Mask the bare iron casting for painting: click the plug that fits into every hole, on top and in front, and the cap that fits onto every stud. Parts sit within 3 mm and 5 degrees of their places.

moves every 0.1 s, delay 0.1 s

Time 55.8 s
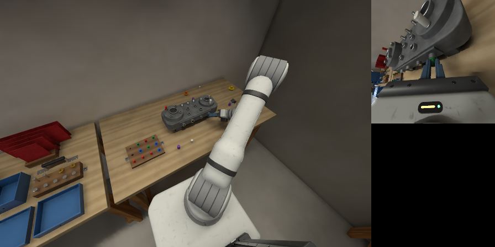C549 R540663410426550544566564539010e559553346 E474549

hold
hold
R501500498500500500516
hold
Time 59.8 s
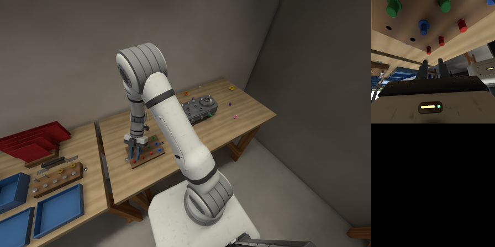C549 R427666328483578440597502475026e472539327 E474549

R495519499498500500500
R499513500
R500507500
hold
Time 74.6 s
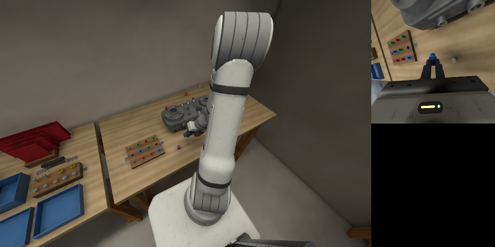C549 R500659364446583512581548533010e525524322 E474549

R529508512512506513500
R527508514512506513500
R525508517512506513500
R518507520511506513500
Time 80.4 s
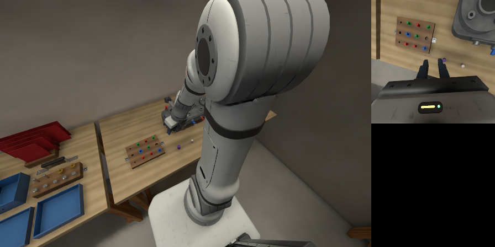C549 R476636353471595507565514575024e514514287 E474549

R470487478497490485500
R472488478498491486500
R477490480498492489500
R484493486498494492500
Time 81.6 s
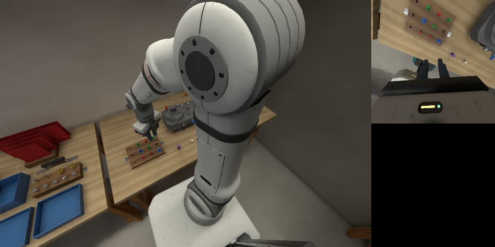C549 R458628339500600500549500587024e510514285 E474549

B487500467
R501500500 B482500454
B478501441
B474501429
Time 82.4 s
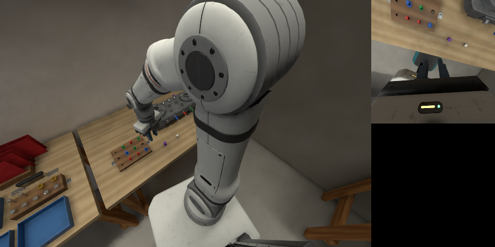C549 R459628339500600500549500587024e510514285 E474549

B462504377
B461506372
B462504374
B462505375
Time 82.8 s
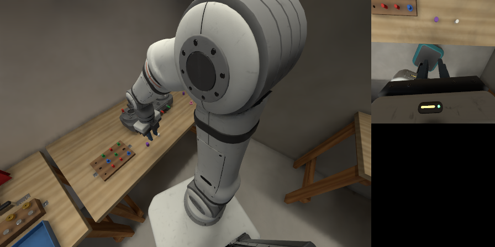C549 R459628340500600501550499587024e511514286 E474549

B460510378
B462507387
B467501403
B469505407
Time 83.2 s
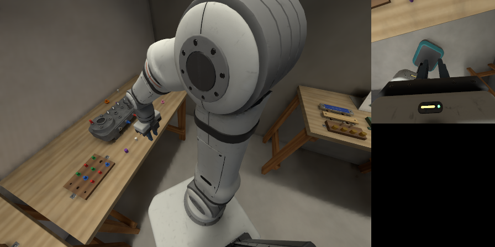C549 R459628340500600501550499587024e511514288 E474549

B472508416
B478503429
R501502506 B480504437
R500501503 B480509455
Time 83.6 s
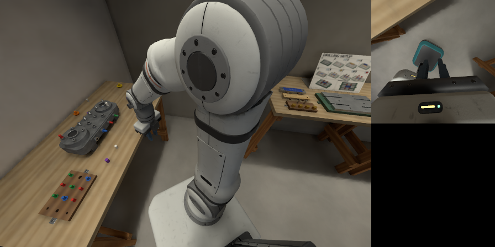C549 R459628340500600501550499587024e511514286 E474549

R496498491 B486506472
R500500500500499500500 B492503485
B497504492
R497500499 B504505491
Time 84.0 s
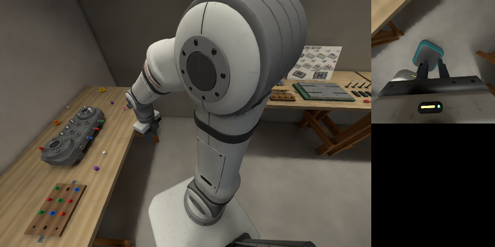C549 R458628339500600500550500587024e510514285 E474549

B513505482
R501500502 B521504467
B529503448
R500501501 B536502428
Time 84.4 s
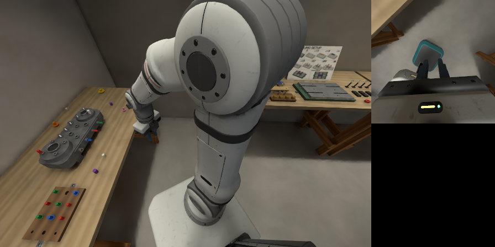C549 R458628339500600500549500587024e510514285 E474549

B542500411
B546499397
R500500501500501500500 B550497388
B553494382
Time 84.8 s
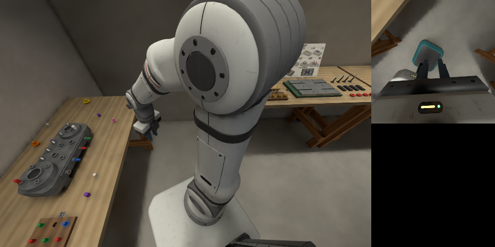C549 R459628339500600500549500587024e510514285 E474549

R502500503 B554492382
B550495387
B549491397
B549487421
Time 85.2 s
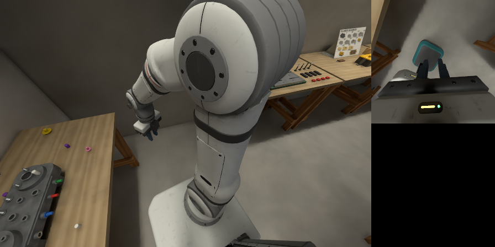C549 R459628340500600500550500587024e511514285 E474549

R502502507 B538491436
B530491448
B524485480
R503500504 B516484493
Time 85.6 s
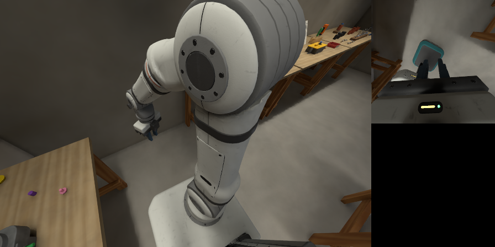C549 R459628340500600501550499587024e512514287 E474549

R499500499500499500500
B504484509
B508484517
B515485531
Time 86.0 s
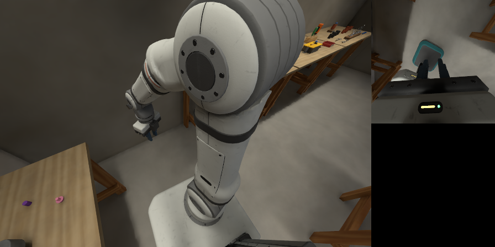C549 R458628340500600501549499587024e510514286 E474549

B521485550
B526487572
R500500499 B530489590
R499500499 B535491607
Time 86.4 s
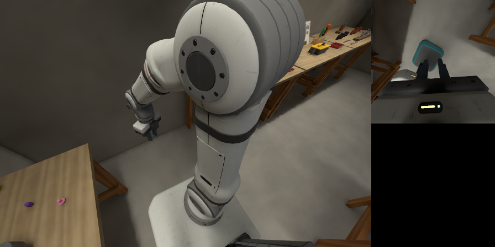C549 R458628339500600500549500587024e510514285 E474549

B539492620
B542494631
R499500500 B545497639
R498501500500499500500 B545499645
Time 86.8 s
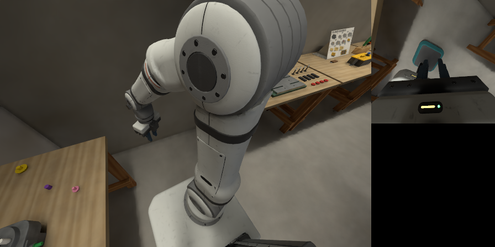C549 R458628339500600500549500587024e510514285 E474549

B544500648
B542503645
R500499499 B541508632
R496501501 B538508620
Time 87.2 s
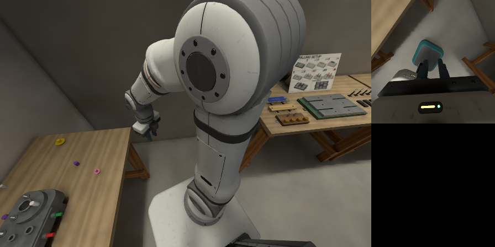C549 R458628339500600501549500587024e509514285 E474549

B531507607
B530512587
R499500500500501500500 B527516557
R494503503 B519512536
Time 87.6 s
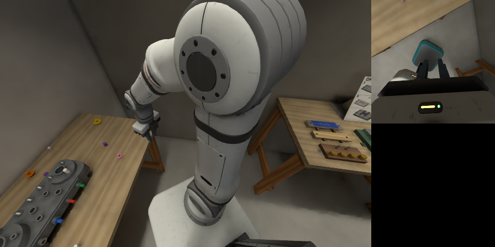C549 R457628339499600501548500587024e508514286 E474549

B512511521
B507515501
R497501501
hold
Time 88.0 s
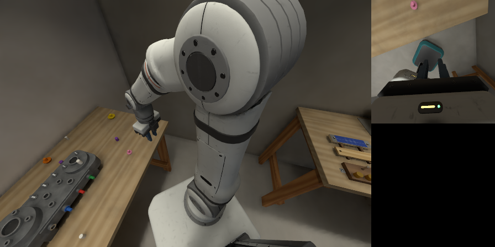C549 R458628339500600500549500587024e510514285 E474549

hold
hold
hold
hold
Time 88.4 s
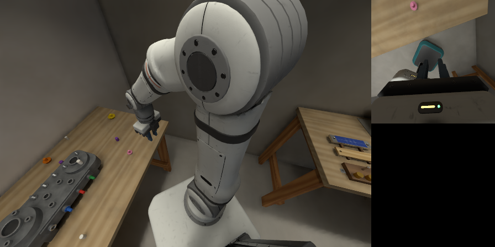C549 R459628339500600500549500587024e511514285 E474549

hold
R499500500
hold
hold
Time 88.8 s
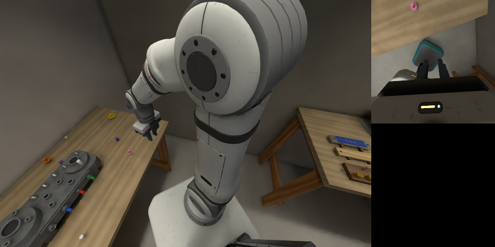C549 R459628339500600500549500587024e511514285 E474549

B500500500 E501500
E513500
E536500
E568500
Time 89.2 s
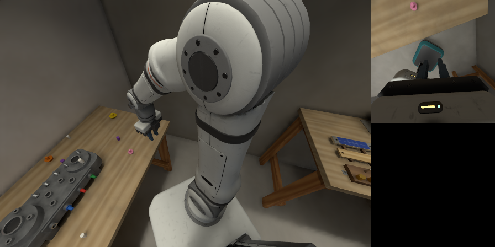C549 R461628340500600500552500586024e512514285 E476549

E600500
E627500
E646500
E655500
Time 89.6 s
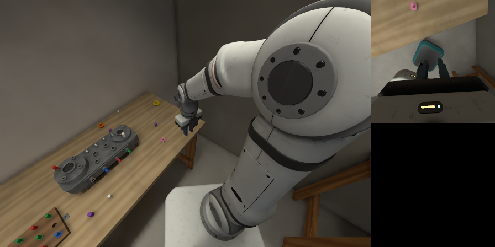C549 R510628346500600500582500557024e533514275 E500549

E654500
E642500
E621500
E592500
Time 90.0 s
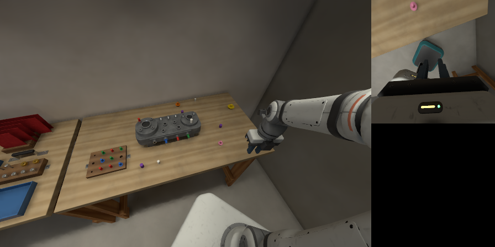C549 R577628316500600500600500496024e553514245 E537549

E558500
hold
hold
hold
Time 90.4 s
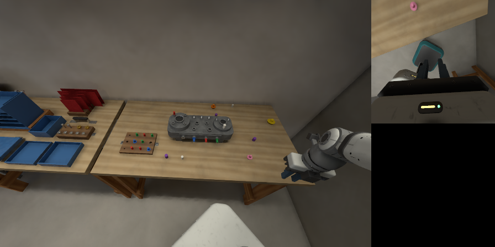C549 R596628294500600500596500471024e555514231 E552549

hold
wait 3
B501500505
B504500514
B508500529
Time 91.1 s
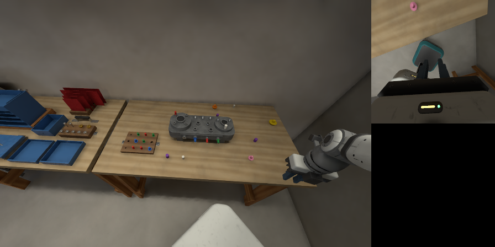C549 R597628293500600500595500470024e555514231 E552549

R500500501 B511500544
B514501557
R499500500 B517501569
B520502580
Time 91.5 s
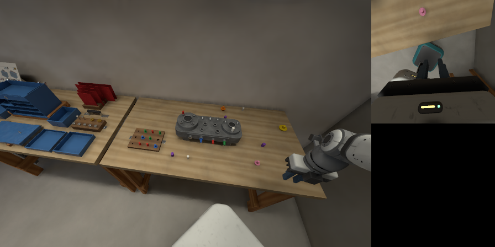C549 R597628293500600500595500470024e554514230 E552549

R500500501 B522502590
B524504598
R500501502 B524504602
B523503603
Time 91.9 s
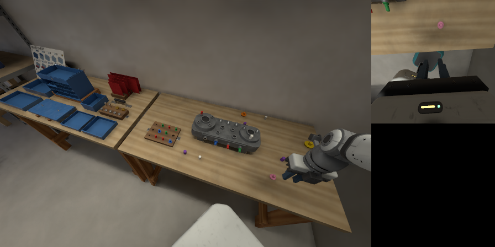C549 R596628293500600500595500470024e554514229 E552549

B524506600
B523509592
B518505581
B515505574
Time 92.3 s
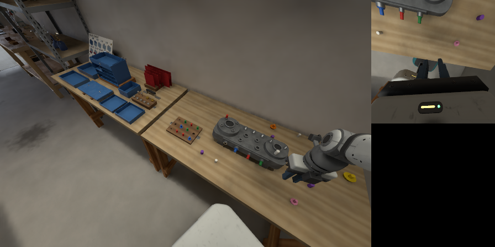C550 R596629292500600499595500470024e554514228 E552549

B516511556
B513510541
B508507530
R500497492 B504509522
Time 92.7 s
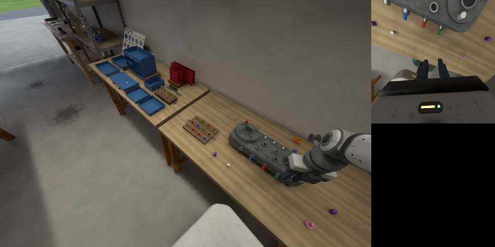C549 R596628293500600500595500470024e554514229 E552549

B500511511
R501501502
R501499498
hold
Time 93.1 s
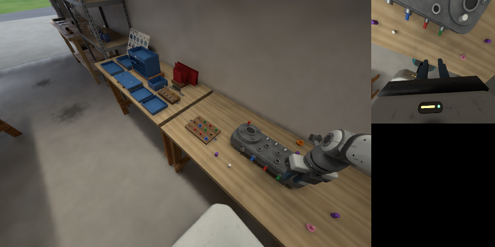C549 R597628293500600500595500470024e555514231 E552549

hold
hold
hold
hold
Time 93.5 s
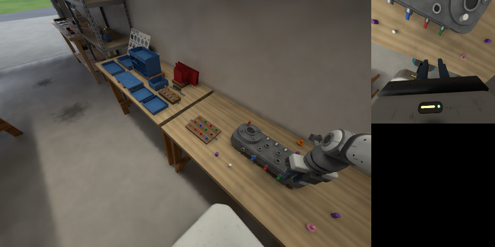C549 R597628293500600500595500470024e554514231 E552549

hold
hold
B500500500
E489500
E465500
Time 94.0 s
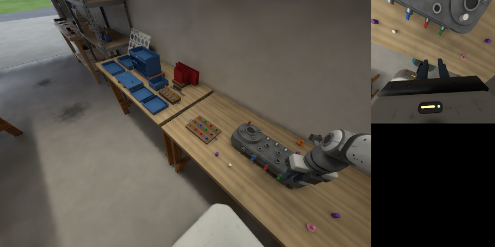C549 R597628293500600500595500470024e555514231 E552549

E431500
E398500
E374500
E363500
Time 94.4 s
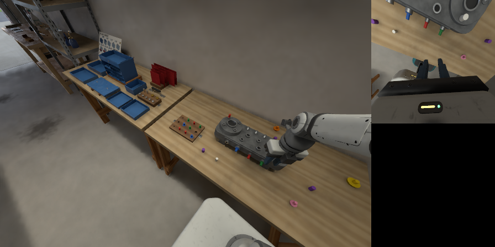C549 R580628314500600500600500493024e553514244 E539549

E367500
E386500
E417500
hold
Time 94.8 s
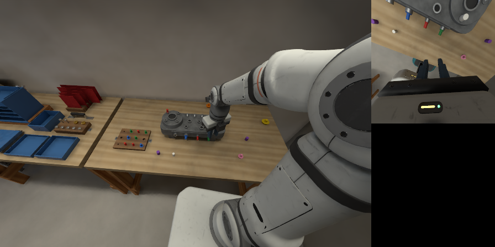C549 R523628344500600500588500547024e538514271 E506549

hold
hold
hold
hold
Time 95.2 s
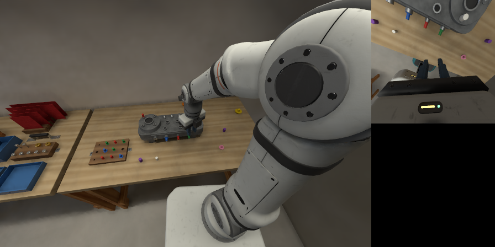C549 R504628346500600500579500561024e531514276 E497549

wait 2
R493498501
R484496503
R470496505
R459498507
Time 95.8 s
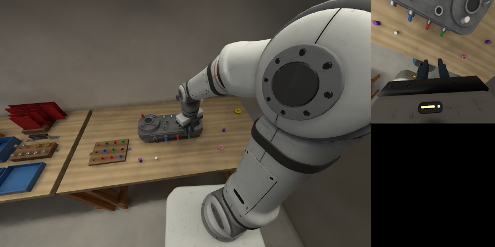C549 R501627347500600500579500561024e530514277 E497549

R452503508
R448507509
R447509509
R447511509
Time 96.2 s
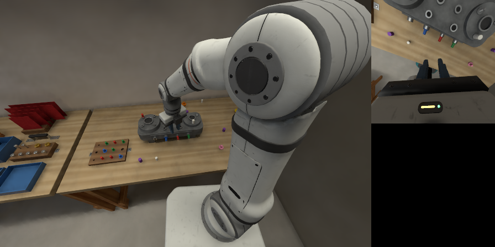C549 R481628350501600500579499561024e522516286 E497549

R448513509500499501500
R448514509
R448514509
R448515509
